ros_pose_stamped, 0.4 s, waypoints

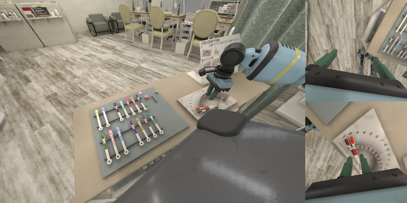R 320 -517 119, -1 -1 -100, 87 -50 -1, 24. L 422 287 301, 0 0 -100, 0 -100 0, 110. Base. Head -37 47. Camera 198 -48 485, 54 -41 -73, -61 -79 0
right_pose: {position: {x: 0.3204, y: -0.5174, z: 0.1189}, orientation: {x: -0.866, y: -0.500, z: 0.007, w: 0.001}}
right_gripper: {position: 0.0238}
left_pose: {position: {x: 0.4221, y: 0.2872, z: 0.3008}, orientation: {x: 1.000, y: 0.000, z: 0.001, w: 0.000}}
left_gripper: {position: 0.1100}
base: {forward: 0.0000, left: 0.0000, turn_left: 0.000}
head: {pan: -0.652, tilt: 0.820}

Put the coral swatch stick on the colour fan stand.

right_pose: {position: {x: 0.4285, y: -0.3937, z: 0.1149}, orientation: {x: -0.958, y: -0.286, z: 0.009, w: -0.006}}
left_pose: {position: {x: 0.4226, y: 0.2873, z: 0.3006}, orientation: {x: 1.000, y: 0.000, z: 0.001, w: 0.000}}
base: {forward: 0.0000, left: 0.0002, turn_left: 0.000}
